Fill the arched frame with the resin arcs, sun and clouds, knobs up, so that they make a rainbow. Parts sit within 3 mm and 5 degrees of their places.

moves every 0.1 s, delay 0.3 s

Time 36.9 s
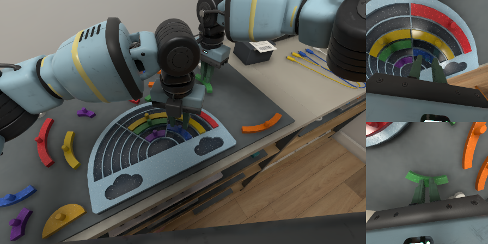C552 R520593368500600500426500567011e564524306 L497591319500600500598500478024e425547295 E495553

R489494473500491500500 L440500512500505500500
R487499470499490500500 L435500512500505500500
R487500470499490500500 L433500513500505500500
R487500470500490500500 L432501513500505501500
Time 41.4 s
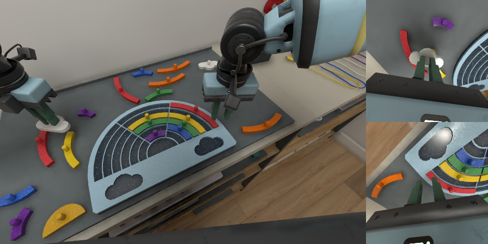C552 R528589323500600500400500493024e593506295 L418587315499600500599501489011e368543257 E495553

R541500502500488499500 L558501459499480499500e523499529
R539500502500488500500 L556500460499480499500
R536500502500489500500e527515483 L552500464500483499500
R531500501500491500500e523516485 L545501469499485500500
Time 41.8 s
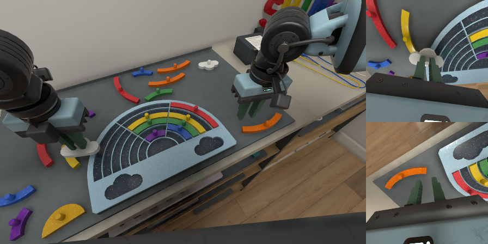C552 R546589324500600500403500475024e609512289 L443587297500600500598500518011e372544263 E495553

R522501501500494500500e515510489 L532501478499489500500
R513500501500496499500e509505493 L519500487500493499500
R506500500500498499500e503501497 L508500494500497499500
Re501500499
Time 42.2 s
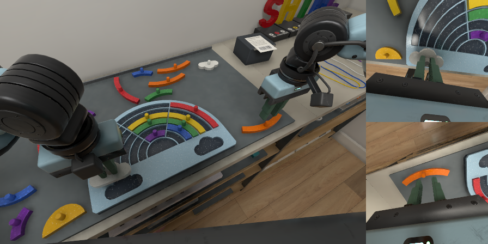C552 R560589325499600500408499460024e621518281 L463587283499600500591501541011e385543277 E495553

L501500500
hold
hold
hold
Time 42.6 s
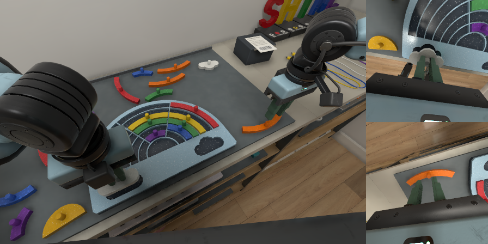C552 R563589325500600500409500458024e624519279 L467587281500600500589500545011e390543281 E495553

R497509498 L500508500
R496518497 L501517501
R497520497 L501519501
R499517499 L501515501
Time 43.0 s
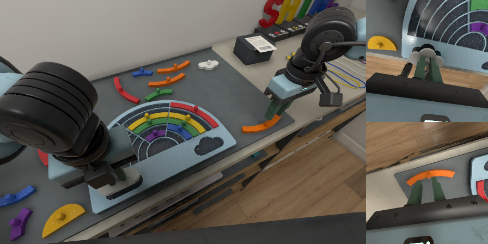C552 R563590325500600500409500458024e624519279 L467587281500600500589500545011e390543281 E495553

R500512500 L500510500
R500508500500500500476 L500507500500500500513
hold
L500502500
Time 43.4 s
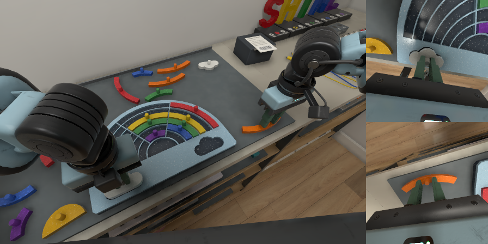C552 R562598324500600500409500458024e623522281 L467594281500600500590500545011e390548281 E495553

hold
R500499500 L500498500
R500490500 L500490500
R500481500500499500500 L499483501
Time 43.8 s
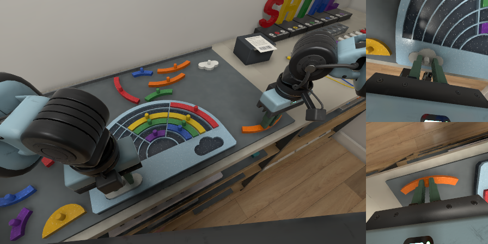C552 R562599324500600500409500458011e623522281 L467596281500600500590500544024e390549280 E495553

R496477501500495500500 L497484504500501500500
R490478501500489500500e494488502 L493491510500503500500
R480482503500478500500e487489509 L485496520500507500500
R471488504500468500500e481492515 L477499529500509500500
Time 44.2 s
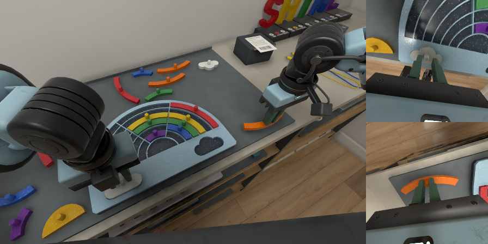C552 R562594324500600500410500457011e623521281 L467591281500600500590500544024e390547281 E495553

R464495505500461500500e475495520 L472500537500511500500
R460498506500456500500e471497522 L469500542500513500500
R458500506500452500500e468500523 L467500544500514500500
R458500506501452500500e466502522 L467500543501514500500
